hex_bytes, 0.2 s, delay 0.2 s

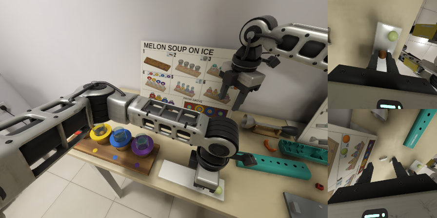R 222 278 348, 1 100 0, 35 0 -94, 54. L 110 417 151, 0 100 0, -34 0 -94, 23. Base. Head 10 42. Camera 442, 0 67 74, 100 0 0

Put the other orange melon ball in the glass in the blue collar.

8008008008008008008277E47FD6C1800800800D1B800800800800800
